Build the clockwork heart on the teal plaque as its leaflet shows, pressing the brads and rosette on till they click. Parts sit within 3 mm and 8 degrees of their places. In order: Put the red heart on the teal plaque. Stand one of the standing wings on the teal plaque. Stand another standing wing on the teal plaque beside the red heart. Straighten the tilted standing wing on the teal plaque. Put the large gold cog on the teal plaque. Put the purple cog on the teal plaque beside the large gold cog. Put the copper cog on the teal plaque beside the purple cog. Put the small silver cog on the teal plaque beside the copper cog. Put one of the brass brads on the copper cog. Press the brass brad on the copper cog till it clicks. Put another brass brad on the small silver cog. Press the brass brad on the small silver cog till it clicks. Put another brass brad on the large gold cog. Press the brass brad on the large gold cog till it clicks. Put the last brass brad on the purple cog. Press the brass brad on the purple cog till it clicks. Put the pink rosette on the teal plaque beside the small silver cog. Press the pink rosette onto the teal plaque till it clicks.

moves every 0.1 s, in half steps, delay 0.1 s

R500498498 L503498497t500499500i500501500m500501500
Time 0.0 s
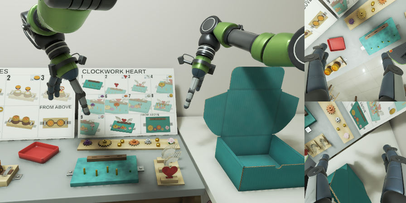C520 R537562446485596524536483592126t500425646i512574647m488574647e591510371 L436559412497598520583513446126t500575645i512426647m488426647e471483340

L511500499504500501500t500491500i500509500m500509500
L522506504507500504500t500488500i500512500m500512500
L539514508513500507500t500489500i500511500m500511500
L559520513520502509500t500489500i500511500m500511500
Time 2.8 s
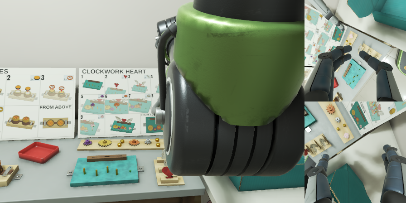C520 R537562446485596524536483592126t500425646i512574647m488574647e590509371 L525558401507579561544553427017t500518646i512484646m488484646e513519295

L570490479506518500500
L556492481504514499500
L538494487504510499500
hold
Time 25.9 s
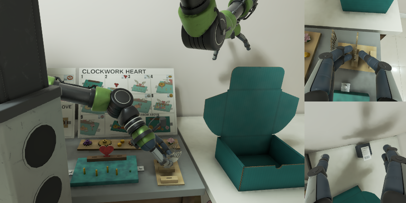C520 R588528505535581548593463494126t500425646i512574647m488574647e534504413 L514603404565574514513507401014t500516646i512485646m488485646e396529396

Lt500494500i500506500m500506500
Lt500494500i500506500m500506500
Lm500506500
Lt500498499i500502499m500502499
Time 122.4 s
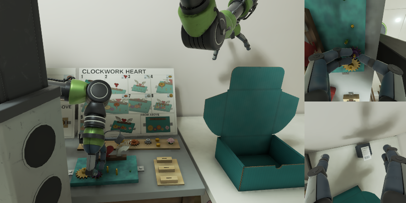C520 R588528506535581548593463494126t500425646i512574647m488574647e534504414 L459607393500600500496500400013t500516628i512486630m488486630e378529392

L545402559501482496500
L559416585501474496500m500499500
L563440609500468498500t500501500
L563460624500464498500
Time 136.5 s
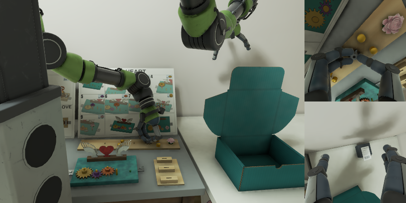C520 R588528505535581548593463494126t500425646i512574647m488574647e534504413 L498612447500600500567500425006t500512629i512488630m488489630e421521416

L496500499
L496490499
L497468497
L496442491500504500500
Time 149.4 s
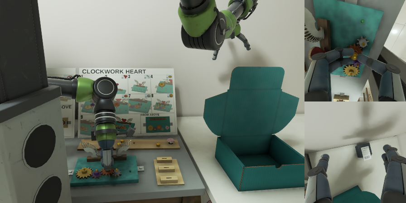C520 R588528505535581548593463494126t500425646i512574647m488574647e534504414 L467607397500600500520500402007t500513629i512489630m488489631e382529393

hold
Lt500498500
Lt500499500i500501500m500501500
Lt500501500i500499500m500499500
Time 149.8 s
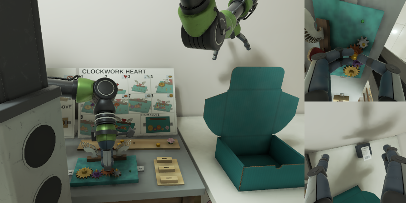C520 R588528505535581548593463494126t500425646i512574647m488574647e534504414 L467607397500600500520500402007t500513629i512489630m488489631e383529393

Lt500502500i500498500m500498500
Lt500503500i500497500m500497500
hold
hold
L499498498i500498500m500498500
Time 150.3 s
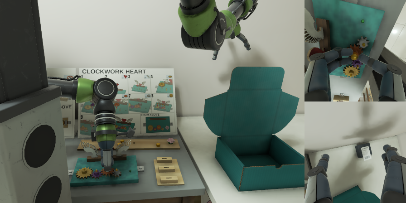C520 R588528505535581548593463494126t500425646i512574647m488574647e534504414 L467608397500600500520500402013t500516630i512486630m488486631e383529393

L499496498m500499500
L499482498
L498470500
L497470503
L496482507t500496500i500504500m500504500
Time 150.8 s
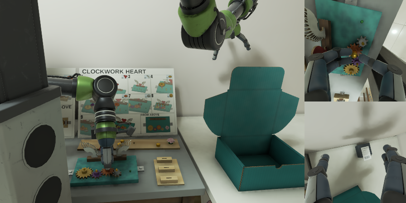C520 R588528505535581548593463494126t500425646i512574647m488574647e534504414 L467605397500600500520500402014t500516630i512485630m488485631e382529393

L496492509t500495500i500505500m500505500
L496498509t500495500m500505500
L496506507t500495500i500505500m500505500
L497516505t500495500i500505500m500505500
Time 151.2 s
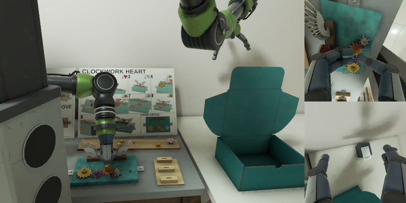C520 R588528505535581548593463494126t500425646i512574647m488574647e534504414 L466603399500600500520500402005t500511630i512489630m488490631e382529392

L498520501t500495500i500505500m500505500
L498522500t500498500i500502500m500502500
L496526501500500500500t500496498i500503498m500503498
L495528503t500492495i500507496m500507495
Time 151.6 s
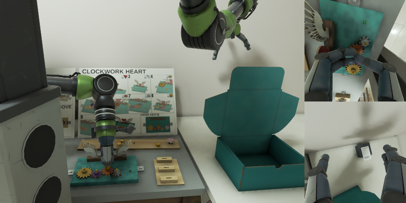C520 R588528505535581548593463494126t500425646i512574647m488574647e534504413 L467605398500600500520500402000t500506626i512494630m488494631e382529392

L495528505t500487492i500511493m500512492
L497528505t500487493i500511493m500512493
L498522501
Lt500493497i500507497m500508498
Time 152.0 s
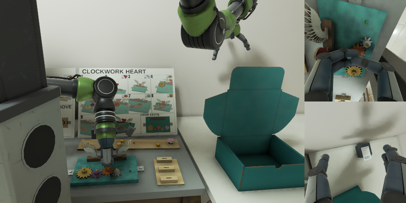C520 R588528506535581548593463495126t500425646i512574647m488574647e534504414 L466607399500600500520500402000t500500622i512498626m488499625e383529393

hold
hold
hold
hold
hold
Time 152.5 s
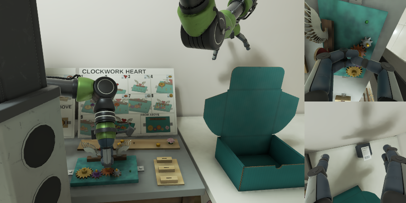C520 R588528506535581548593463494126t500425646i512574647m488574647e534504414 L466607399500600500520499402000t500500621i512499625m488499625e383529393

L497496497
L497472497
L502440492500500500500t500493497
L515412491t500492495m500508496
L540404504500496498500t500497498i500503498m500503498
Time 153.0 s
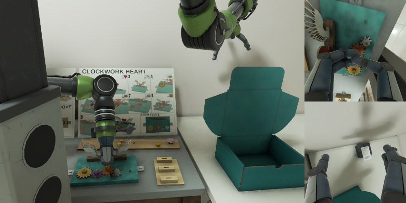C520 R588528506535581548593463494126t500425646i512574647m488574647e534504414 L466604399500600500520500402000t500500624i512498628m488499628e382529392

L564414525503490497500t500508503i500494501m500493501
L583436554503482497500t500516506i500487503m500487503
L589456579503476497500m500487502
L589476595502472499500t500511504i500491502
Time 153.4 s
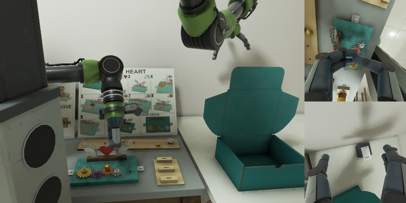C520 R588528505535581548593463494126t500425646i512574647m488574647e534504414 L475590402502600501524500403000t500505626i512494629m488494629e387529394

L587490603502470499500
L587506605500468500500
L585518604500468500500
L585530604498470500500
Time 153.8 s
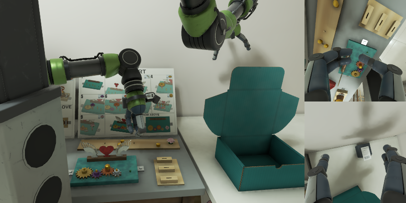C520 R588528506535581548593463494126t500425646i512574647m488574647e534504414 L490588418502600501539501408014t500516630i512485631m488485630e402528400

L581540601498472500500
L573556595500474502500
L560570581500478502500
L537576557501484502500
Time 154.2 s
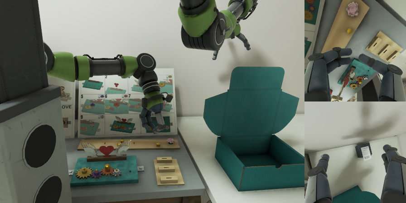C520 R588528505535581548593463494126t500425646i512574647m488574647e534504413 L503594434501600500554499416015t500516630i512485631m488484630e417523409

L517570531
L501548511
hold
L496508499
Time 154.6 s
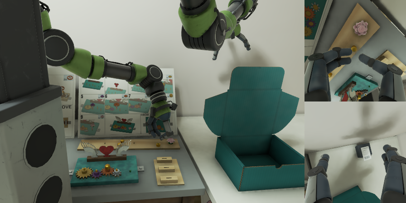C520 R588528506535581548593463494126t500425646i512574647m488574647e534505413 L508606441499600500559501420015t500516630i512485631m488484630e427518416

hold
hold
hold
L500514500
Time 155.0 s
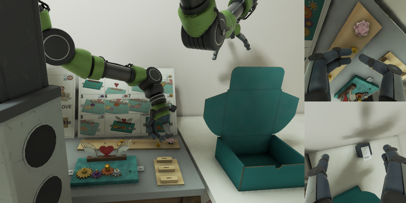C520 R588528505535581548593463494126t500425646i512574647m488574647e534504413 L508606441500600500559501420015t500516630i512485631m488484630e427518416

L500530500499498498500
L500540500
L498538500
L498526500
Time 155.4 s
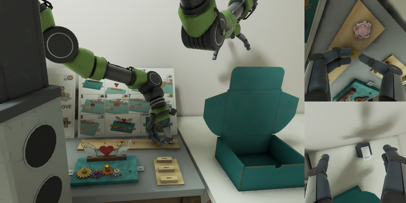C520 R588528505535581548593463494126t500425646i512574647m488574647e534504413 L508611442500600500560500420015t500516630i512485631m488484630e430516417

L499514498
hold
hold
Lt500502501
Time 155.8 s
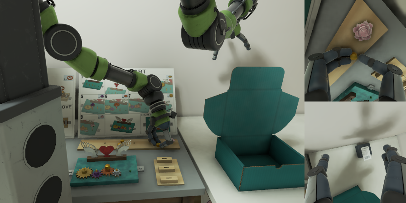C520 R588528505535581548593463494126t500425646i512574647m488574647e534504413 L509613442501600500560499420014t500515629i512485631m488484630e432515419

Lt500497501i500505500m500504500
Lt500496501m500505500
Li500505500
Lt500498500i500506499m500505500
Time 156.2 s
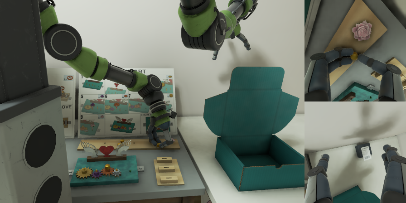C520 R588528505535581548593463494126t500425646i512574647m488574647e534504413 L509613441501600499560499420009t500514629i512488631m488487631e432515419

Li500501499m500501500
Lt500498498i500502498m500502498
hold
Lt500497499i500502499m500502499
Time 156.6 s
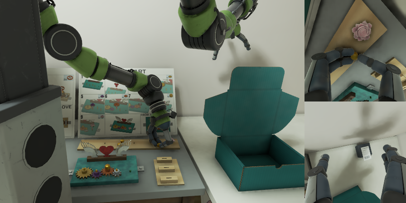C520 R588528505535581548593463494126t500425646i512574647m488574647e534504413 L509613441501600500560499420008t500514629i512489631m488489630e432515419

hold
hold
L496476499
L496450493500504500500
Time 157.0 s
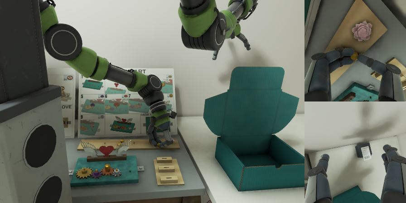C520 R588528505535581548593463494126t500425646i512574647m488574647e534504413 L509613441501600500560499420007t500513629i512489631m488489630e432515419

L488424474501514502500
L476414448501528502500
L465420429503540505500
L457434417501546504500
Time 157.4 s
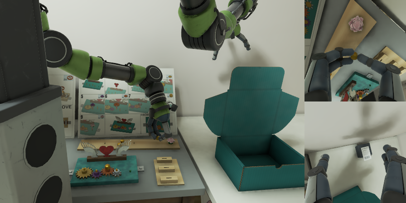C520 R588528506535581548593463495126t500425646i512574647m488574647e534504413 L507603437500600500553500415007t500513629i512489631m488489631e426519414

L455446412501550504500
L453454409501550504500
L451458411501550502500
L447464410501550502500
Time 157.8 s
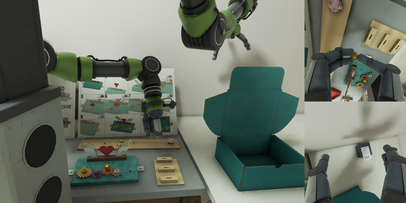C520 R588528505535581548593463494126t500425646i512574647m488574647e534504413 L500594424499600502529502404007t500513629i512489631m488489631e418523407

L441472408499552504500
L433482406499552504500
L421496405497550503500
L410514407498546501500
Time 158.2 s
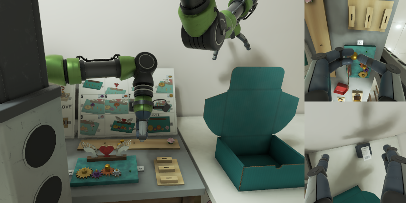C520 R588528505535581548593463494126t500425646i512574647m488574647e534504413 L491590409498600503501503400007t500513629i512489631m488489631e411526401

L406542416496540499500
L411566430495530497500
L432578451497520497500
L458576473
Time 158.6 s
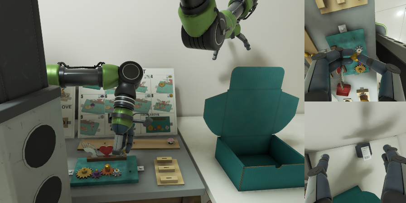C520 R588528505535581548593463494126t500425646i512574647m488574647e534504414 L477596396499600501480501402007t500513629i512489631m488489631e399529396

L478552488
L489530495498502500500
hold
hold
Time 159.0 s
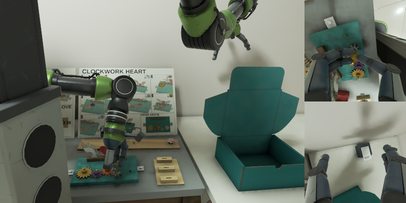C520 R588528506535581548593463494126t500425646i512574647m488574647e534504414 L474605394499600501477501403007t500513629i512489631m488489631e395529395

hold
L498498500
hold
hold
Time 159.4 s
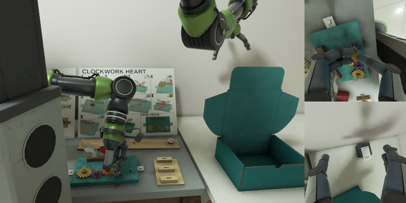C520 R588528505535581548593463494126t500425646i512574647m488574647e534504414 L473605394500600500476500403007t500513629i512489631m488489631e395529395

L500498498
L500498498
hold
hold
hold
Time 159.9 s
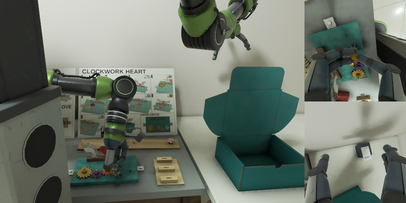C520 R588528505535581548593463494126t500425646i512574647m488574647e534504414 L474605394500600500476500403007t500513629i512489631m488489631e395529395

L498502500
L500504500500500502500
L500508500
L500510500
L498512500
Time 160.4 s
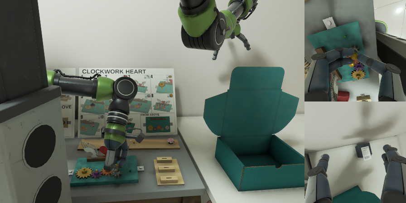C520 R588528505535581548593463494126t500425646i512574647m488574647e534504414 L474606394499600500476500403007t500513629i512489631m488489631e396529396

L498512500m500503498
hold
L499506498
hold
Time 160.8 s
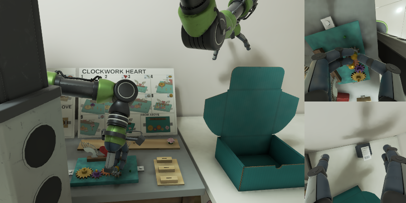C520 R588528505535581548593463494126t500425646i512574647m488574647e534504414 L474607394499600500476500403007t500513629i512489631m488489630e397529396

hold
hold
Lt500499500i500501500m500501500
Lt500500501i500501500m500500501
Lt500502500i500498500m500498500
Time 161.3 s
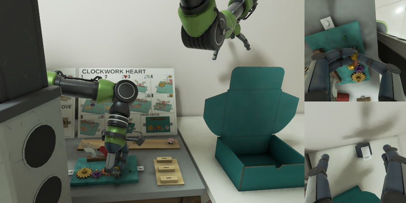C520 R588528505535581548593463494126t500425646i512574647m488574647e534504414 L474608394499600500476500403007t500513629i512489631m488489630e397529396

Lt500503500i500497500m500497500
hold
hold
L498490500i500498500m500499500
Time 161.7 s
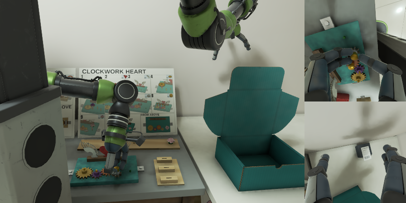C520 R588528505535581548593463494126t500425646i512574647m488574647e534504414 L474608394499600500476500403012t500516629i512486631m488486630e397529396

L498474500500500498500m500499500
L498466501
L499474506
L500486508t500495500i500505500m500505500
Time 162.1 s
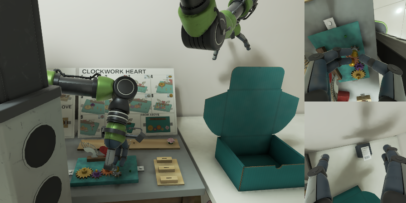C520 R588528505535581548593463494126t500425646i512574647m488574647e534504414 L474604394499600500477500403014t500516629i512485631m488485630e396529396

L501496511
L502502509t500495500i500506500
L500512506t500495500i500506499m500505500
L500518502t500495500i500506499m500505500
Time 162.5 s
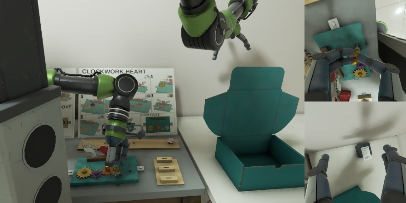C520 R588528505535581548593463494126t500425646i512574647m488574647e534504414 L474604396499600500476500403004t500511629i512490631m488490631e396529396

L498520500t500495500i500505500m500505500
L498522500t500499499i500501499m500501499
L498526501t500494497i500505497m500505497
L499528504t500489494i500509494m500509494
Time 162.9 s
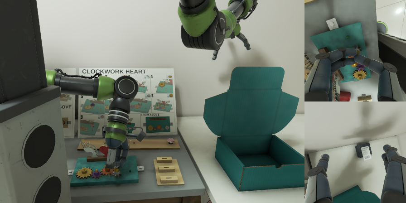C520 R588528505535581548593463494126t500425646i512574647m488574647e534504413 L475605396499600500476500403000t500506626i512495630m488494630e397529396

L499528506t500486492i500512492m500512492
L499524504t500489494i500510494m500510495
Lt500492496m500508497
L497516497i500507497
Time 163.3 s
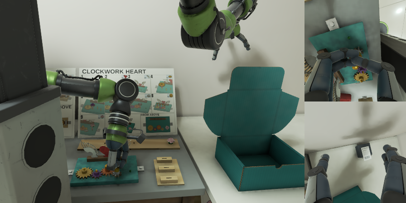C520 R588528506535581548593463495126t500425646i512574647m488574647e534504414 L475607397500600500476500403000t500500622i512499626m488499625e398529396

hold
hold
hold
L497494497
L496470499500498500500
